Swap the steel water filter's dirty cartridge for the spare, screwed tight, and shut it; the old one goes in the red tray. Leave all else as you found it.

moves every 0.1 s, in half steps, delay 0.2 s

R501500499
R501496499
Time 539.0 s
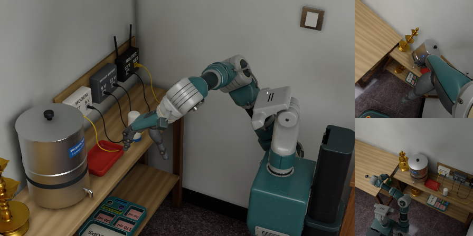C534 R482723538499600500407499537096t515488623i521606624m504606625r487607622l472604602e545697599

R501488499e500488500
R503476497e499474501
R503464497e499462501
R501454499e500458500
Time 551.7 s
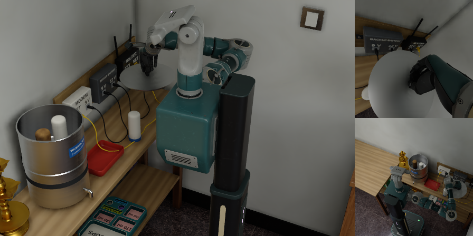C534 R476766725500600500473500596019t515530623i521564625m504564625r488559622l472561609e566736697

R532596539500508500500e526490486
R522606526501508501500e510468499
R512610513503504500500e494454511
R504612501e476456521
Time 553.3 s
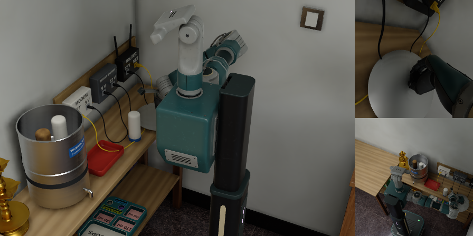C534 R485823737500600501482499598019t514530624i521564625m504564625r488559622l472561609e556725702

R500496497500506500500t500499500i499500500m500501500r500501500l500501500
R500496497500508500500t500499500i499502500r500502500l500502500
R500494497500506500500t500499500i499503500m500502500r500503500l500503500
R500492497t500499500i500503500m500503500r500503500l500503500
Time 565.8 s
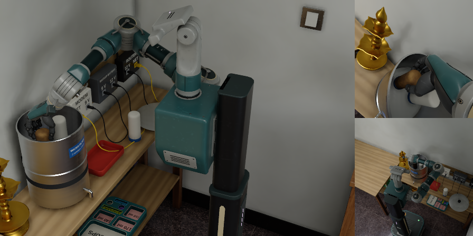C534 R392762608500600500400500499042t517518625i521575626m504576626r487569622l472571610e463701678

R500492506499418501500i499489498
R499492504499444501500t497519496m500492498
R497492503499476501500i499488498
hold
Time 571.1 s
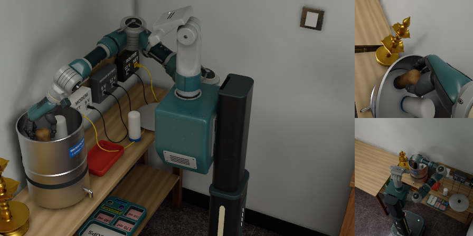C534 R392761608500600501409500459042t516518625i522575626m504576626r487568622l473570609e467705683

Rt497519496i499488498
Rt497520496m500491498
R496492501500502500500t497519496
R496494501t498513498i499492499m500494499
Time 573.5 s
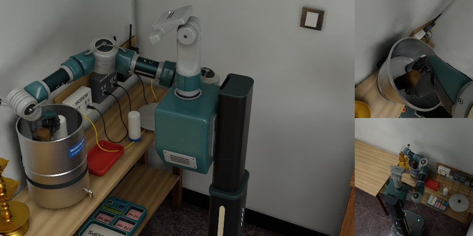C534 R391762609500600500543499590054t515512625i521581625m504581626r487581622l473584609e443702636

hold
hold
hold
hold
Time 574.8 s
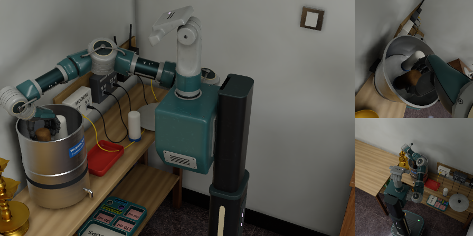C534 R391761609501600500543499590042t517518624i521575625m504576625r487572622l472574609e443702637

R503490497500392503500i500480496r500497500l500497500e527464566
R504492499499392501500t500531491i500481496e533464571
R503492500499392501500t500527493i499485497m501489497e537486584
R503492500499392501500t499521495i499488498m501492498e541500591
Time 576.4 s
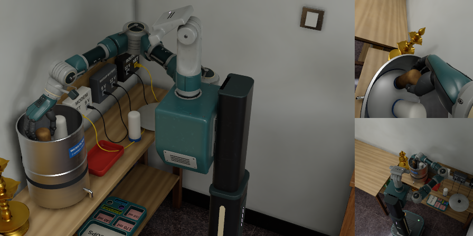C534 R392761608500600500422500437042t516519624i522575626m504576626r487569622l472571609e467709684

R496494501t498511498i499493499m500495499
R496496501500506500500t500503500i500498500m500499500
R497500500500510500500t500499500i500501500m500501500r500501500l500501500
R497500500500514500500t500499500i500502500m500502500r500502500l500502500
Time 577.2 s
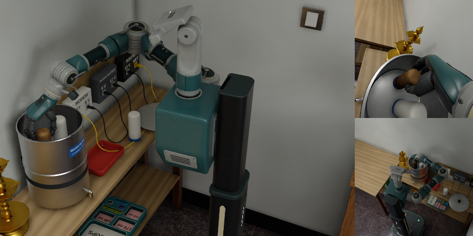C534 R392761609499600500414500449047t517516625i522578626m504579626r487571622l472573610e467706683

R499500493500598500500t499497499i499502499m500501499
R497500494500608500500t499500500i499500500
R497500497501612499500
R499500499501612499500
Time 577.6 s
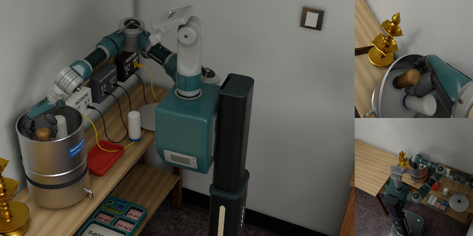C534 R391761608499600500401499511055t516511624i521582625m504582625r487581622l472583610e460701674

R499500499501610499500
R501500499501610499500
R503502500501612499500e462496406
R503502500500612497500
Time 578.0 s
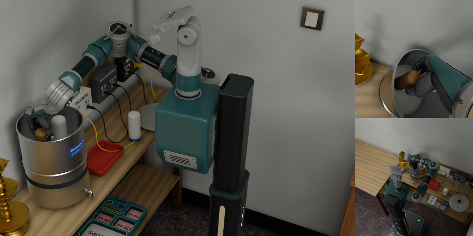C534 R390761609499600500431500572055t515512625i521582626m504582625r487581622l472584610e452700660

R501498499500612497500
R503502500500610497500e476524426
R504502501503610497500e486500422
R503498500501586499500e494486436
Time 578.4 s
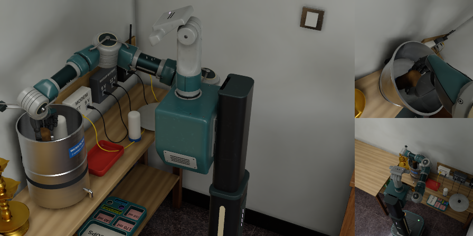C534 R390761609500600500514500599055t515512625i521582626m504582625r487581622l472584610e444703640

R501496499501544501500
hold
hold
hold
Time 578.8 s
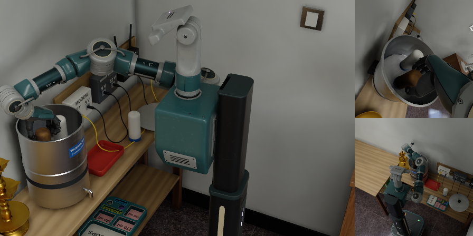C534 R391761609500600501560499580055t515512625i521582626m504582625r487581622l472584610e443701632

hold
R503498497500496500500t500503500i500497500m500497500r500497500l500499500
R503498497500494500500t500505500i500495500m500495500r500495500l500493500
R501500499500494500500t500505500i500495500m500495500r500495500l500496500
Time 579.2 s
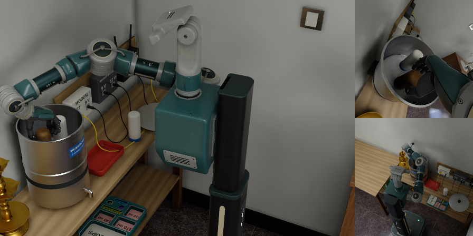C534 R391761609500600501559499581054t515512625i521581626m504581625r487581622l472583610e443701632

R503500500500492500500t500505500i500495500m500495500r500495500l500497500
R503500500500484500500t500504500i500495500m499500500r500496500l500497500e500508511
R501498499500472500500t500506499i500497499m500499500r500496500l500495500e500512520
R503496497499442499500t500520496i500491498m500495499e503514541
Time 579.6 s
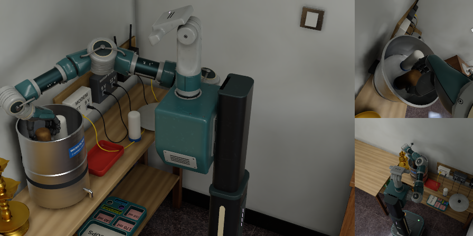C534 R391761609500600501552499585045t516516625i521576626m504577625r487574622l472578610e443700633

R501492496499410501500t502532491i500484497m501491498e509508561
R501492496499394501500t502534489i500482496m501490497e520484567
R503492497500392503500t501535489i499480495m501488497r500498500l500498500e527466566
R504492499500392503500t501533490r500497500l500497500
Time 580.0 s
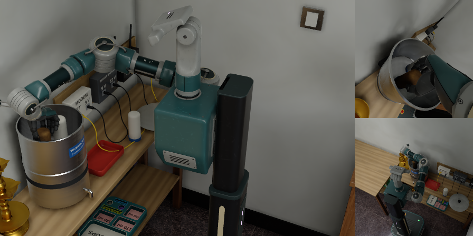C534 R390761608500600500499500600041t516520624i521575625m504577625r487572622l472574610e445701644

R503492500499392501500t501529491i499482496e535484583
R503492500499392501500t500525493i499485497m500490498e539500590
R503492500499394501500t499521495i500487498m500492499
R503492500499394501500t499518496i500489498m500493499
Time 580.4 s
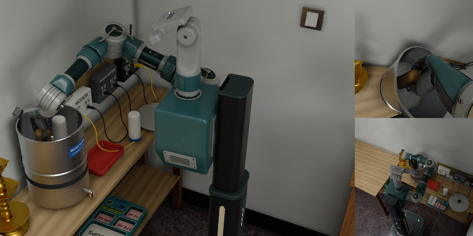C534 R391761608500600501429500570041t516519625i521574625m504576625r487569622l472571610e452697660

R503492500499394501500t498516497i500491498
R503492503499396501500t498513498i499492499m501495499
R503494503499400501500t498511498i499493499
R503494503499406501500t498512498
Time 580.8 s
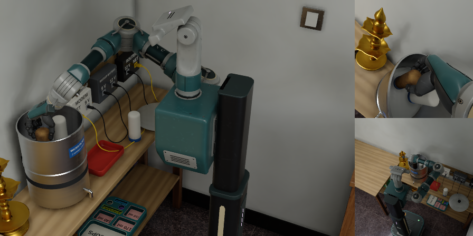C534 R392761608500600501400500501042t516518625i522575626m504576626r487569622l472571610e462701676

R500494503497414500500
R500494503497426500500t498514497i499491498m500494498
R499494501497458500500t498515497
R497494500499486501500m500493498
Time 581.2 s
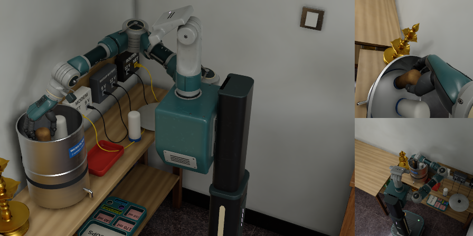C534 R392761608500600500418500442042t516518625i521575626m504577626r487569622l472571610e467708684

R497492500t498518496i499489498
Rt498520495i499488498m500492498
R496494501t499513498i500492499m500495499
R496496501499506499500t500503500i500498500m500499500
R497500500499510499500t500499500i500501500m500501500r500501500l500501500
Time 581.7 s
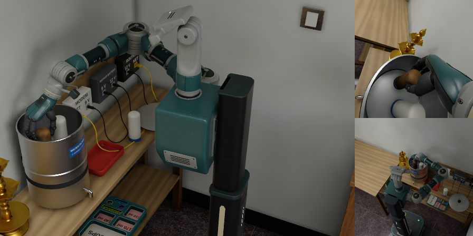C534 R392761608499600500423499437042t517519625i521575626m504576626r487569622l472571610e467709684

R497500500500514500500t500499500i499502500m500502500r500502500l500502500
R497500500500526500500t499498500i499502500m500502500r500503500l500503500
R499500499500550497500t499498500i500502500m500503500r500503500l500503500
R501500496500570497500t499494500i500505500m500505500r500508500l500508500e486478480
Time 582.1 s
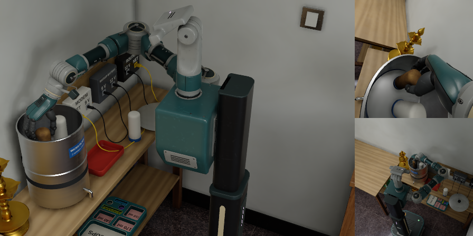C534 R392761608499600500418499442046t517516625i521577626m504578626r487570622l472572610e467708684

R500500494501586499500t499496500m500503500r500510500l501509500
R500500494501600499500i500502500l501508500
R497498494500608500500t499500500
R497500497501610501500m500499500
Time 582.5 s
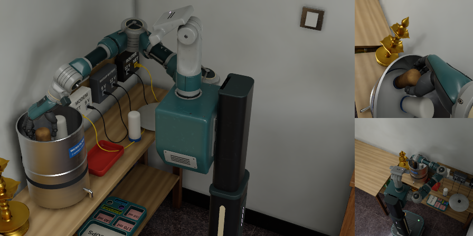C534 R392761609500600500400500492055t516511625i521582626m504582626r487580622l472581610e462702677

R499500499503612500500
R499500499501612499500
R500502497500612497500
R501502499501610496500e461502407
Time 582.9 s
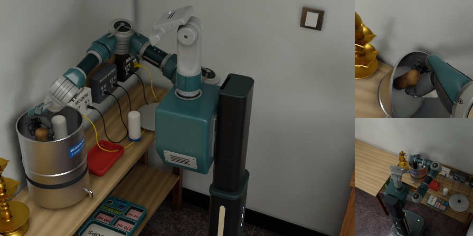C534 R391761609499600500424499565055t515512625i521581626m504581626r487582622l473584610e452699660

R503502500501610496500
R503498500501612499500
R503502500501612499500e479520426
R504502501501610499500e487492421
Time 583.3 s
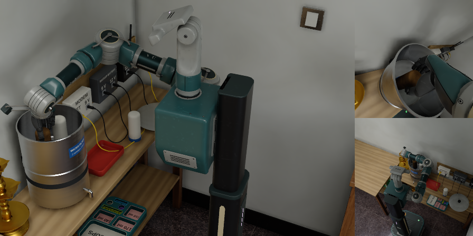C534 R391761609500600500494500600055t515512625i521581626m504581626r487582622l473584610e445702643

R503498500500584500500e493482435
R501496499501542501500
R503498500500512500500
hold
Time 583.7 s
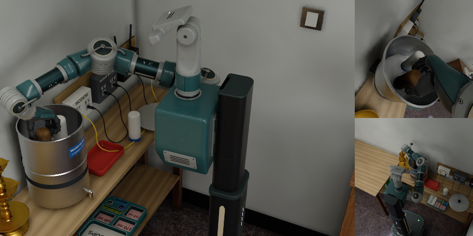C534 R390761609500600500558500582055t515512625i521581626m504581626r487582622l473584610e443700631

hold
hold
hold
hold
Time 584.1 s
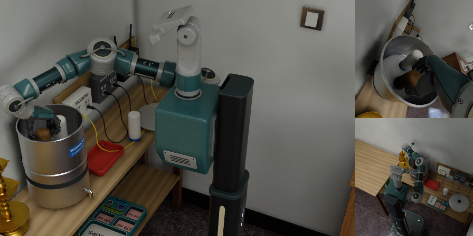C534 R391761609500600500559499581055t515512625i521581626m504581626r487582622l473584610e443700631

R504502499
hold
R501500499
hold
Rt500502499i500497499m500496499r500497500l500499499
R503498500500498500500t500508499i500495499m500494499r500495500l500494499
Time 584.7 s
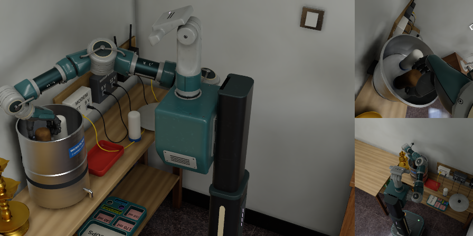C534 R391761609500600500559500581055t515512625i521581626m504581626r487582622l473584610e443700632

R501498499500496500500t500505500i500495500r500495500l500492500
R500496500500494500500t500504500i500495500m500495500r500495500l500495500
R501498499500490500500t499499500i500496500m500501500r500495500l500497500
R501498499500484500500t500506499m500498499r500495500l500497500e500508511
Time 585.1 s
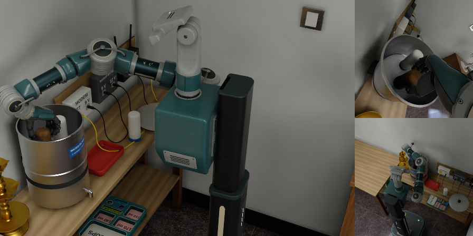C534 R391761609501600500558499582046t516516624i521577625m504577625r487577622l473577609e443700632

R501498499501472501500t501520496i500491498m501495498e500510520
R501498499500440500500t502533491i499485497m501491498e502516542
R500492497499410501500t502534490i499483496m501490498e509508561
R501490499499396501500t502534490i499481496m500488498r500499500l500499500e518486568
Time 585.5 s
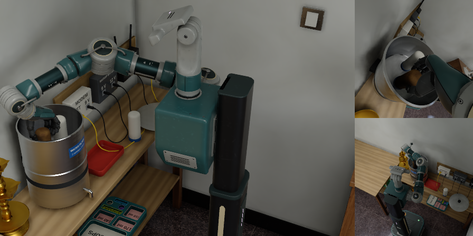C534 R390761609500600501543499590042t516518624i521575625m504577625r487572622l473574609e443702636

R503492497500394503500t503534489m500487497r500498500l500498500e527466566
R503492497500392503500t502532490
R504492499499392501500t502528492i500485497m501490498e535486583
R503492500499392501500t501524494i500487497m501491498e541500591
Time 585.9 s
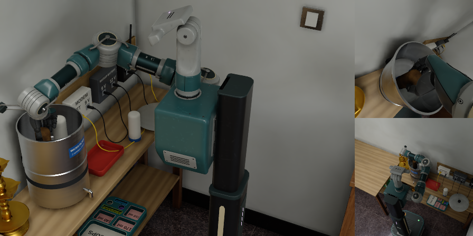C534 R390761608500600501470499595041t516519624i521575625m503576625r487570622l473572609e448697651

R503492500499392501500t500520495i499489498m501492498
R503492500499392501500t499517496i499491498m501493498
R501492501499394501500t498515497i499492499m501494499
R501492501499398501500
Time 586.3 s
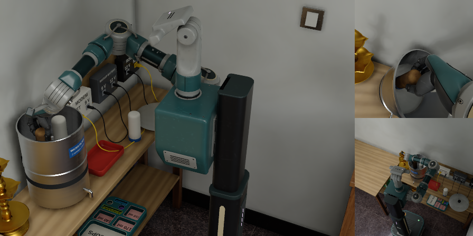C534 R391761608500600501411500546042t517519624i521575625m504576625r487569622l473572609e457698669

R501492501499400501500t498518496i500491498
R501494501497406500500t498520496i500489498m500493498
R500494503497414500500
R499492501497428500500t498521496i499488498m500492498
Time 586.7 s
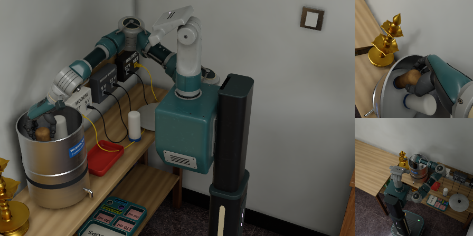C534 R392761608500600501403500474042t517518624i521575625m504576626r487569622l473572609e466704681

R497492500499458501500
hold
R497492500497498500500t498519496i499489498
Rt498518496i499490498
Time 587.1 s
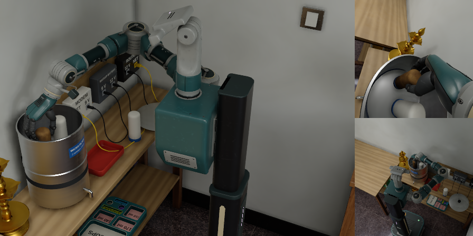C534 R392760608499600501422500437042t517519625i522575626m504576626r487569622l473572609e467709684

Rt498517496m501493498
R497494500500504500500t498511498i500493499m500495499
R497498500500508500500t500503500i500498500m500499500
R497500500500510500500t500499500i500501500m500501500r500501500l500501500
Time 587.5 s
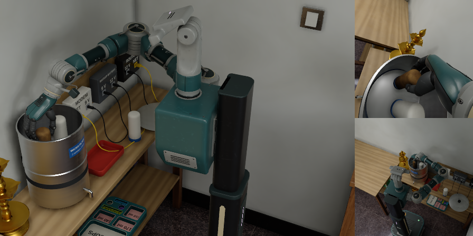C534 R392760608499600500423499436042t517518625i521575626m504576626r487569622l473572609e467709684

R497500500499514499500t500499500i500502500m500502500r500502500l500502500
R499500499499524499500t500499500i500502500m500502500r500503500l500503500
R500500497500548497500t499498500i500502500m500503500r500503500l500503500
R499500496501570499500t499494500i499506500m500505500r500508500l500508500e486476480
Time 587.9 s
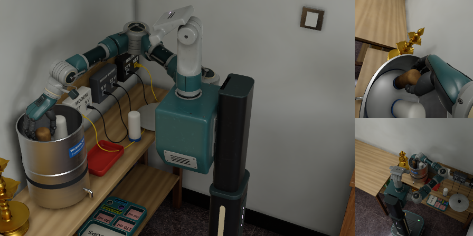C534 R392760608499600500418499443047t517516625i522577626m504578626r487571622l473573609e467708684

R499500493500588500500t499495500i499504500m500503500r500510500
R500502494500600500500t499498500i499502500l500507500
R499500496501608499500
R497498497501610499500r500501500
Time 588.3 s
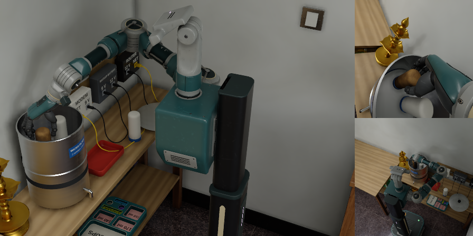C534 R391761608500600499400500492056t516511625i521582626m504582626r487580622l473581609e462702677

R497500497501612499500
R499500499501612499500
R500502500501612499500
R503502500503612497500t499500499e462496406
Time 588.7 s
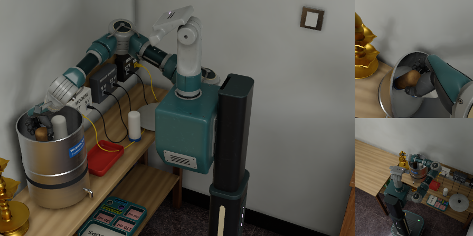C534 R390761608499600499424500565055t516512625i521582626m504582626r487582622l472584609e452700660

R503502500503612497500e466514413
R501498499501610499500
R503504500500610497500e479518426
R504500501500610497500e487486418
